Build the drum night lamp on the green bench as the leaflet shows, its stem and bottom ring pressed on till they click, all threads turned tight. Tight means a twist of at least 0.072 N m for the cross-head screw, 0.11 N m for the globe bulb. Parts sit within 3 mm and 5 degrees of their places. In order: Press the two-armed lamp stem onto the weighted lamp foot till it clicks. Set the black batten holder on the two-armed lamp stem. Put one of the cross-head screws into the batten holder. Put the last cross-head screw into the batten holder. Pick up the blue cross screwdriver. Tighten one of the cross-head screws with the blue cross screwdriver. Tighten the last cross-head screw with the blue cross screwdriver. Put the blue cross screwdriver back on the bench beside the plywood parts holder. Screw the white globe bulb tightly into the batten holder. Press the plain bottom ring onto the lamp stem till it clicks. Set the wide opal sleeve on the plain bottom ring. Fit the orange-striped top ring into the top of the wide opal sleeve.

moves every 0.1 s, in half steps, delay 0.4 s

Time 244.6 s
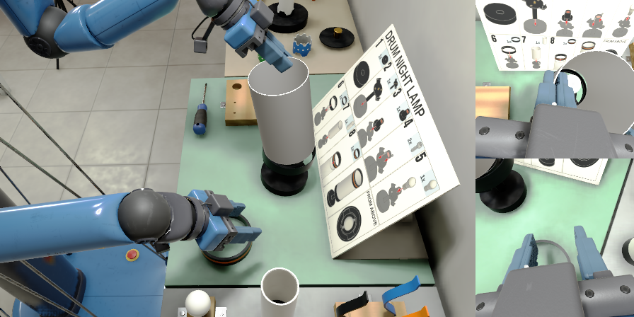C552 R497663338562571534549499413050e384608304 L518619396568572488483500401005e404606411

L513508496502502517500
L522510496504500518500
L527512496504500518500
L522512496502500514500
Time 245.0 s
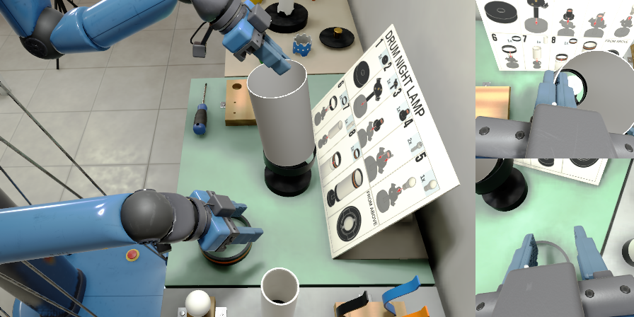C552 R498663338562571534549499413050e384608304 L517621397569572489484500401005e402607412

L513508498501500507500
hold
hold
hold
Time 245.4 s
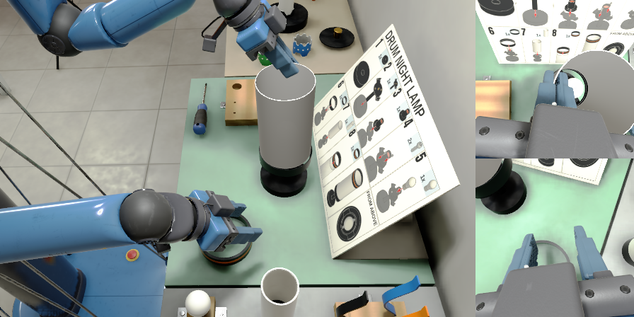C552 R498663338562571534549499413050e384608304 L521623396558581490483500401005e413604410

hold
hold
L500502500
L500506500
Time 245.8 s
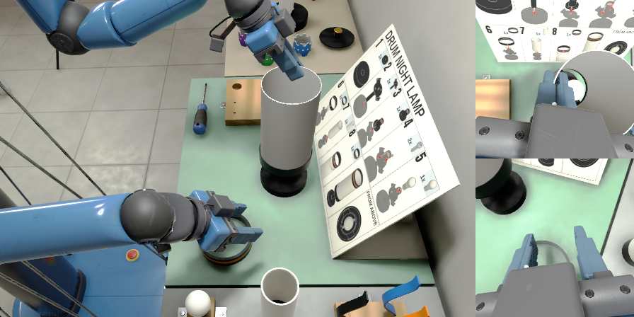C552 R498663338562571534549499413050e384608304 L523624395556583491483500401005e416604410

L500506500
L500504500
L500502500
hold
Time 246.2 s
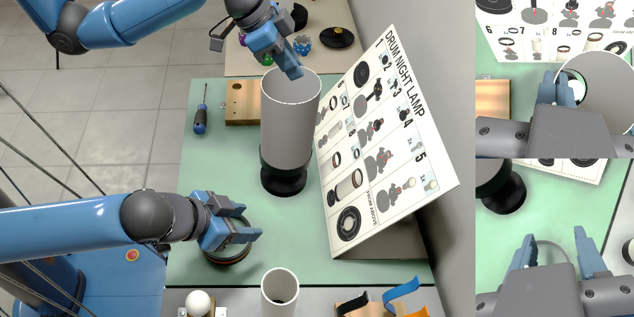C552 R498663338562571534549500413050e384608304 L523624395556583491483500401005e416604410

hold
L500500500500500500515
hold
hold
